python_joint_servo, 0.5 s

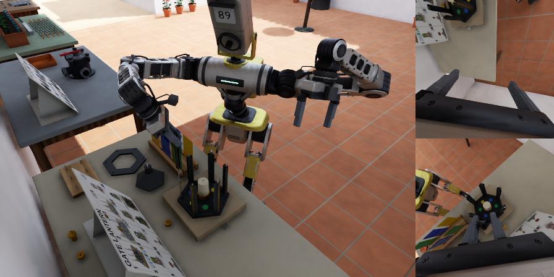R joints 109 20 -96 61 -44 93 -75, 492 -45 338, -27 45 -85, 87 49 -1, 25. L joints 154 78 -110 118 -73 104 -94, 347 340 403, 39 0 -92, -65 71 -28, 110. Torso joints 356. Base. Camera 1084 309 873, -73 -31 -62, -38 93 -1
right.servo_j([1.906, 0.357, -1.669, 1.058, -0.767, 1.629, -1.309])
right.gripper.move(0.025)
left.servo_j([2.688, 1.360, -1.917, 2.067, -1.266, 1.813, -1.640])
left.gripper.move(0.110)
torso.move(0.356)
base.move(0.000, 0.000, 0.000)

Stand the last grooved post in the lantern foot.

right.servo_j([1.884, 0.337, -1.677, 1.031, -0.775, 1.631, -1.321])
right.gripper.move(0.000)
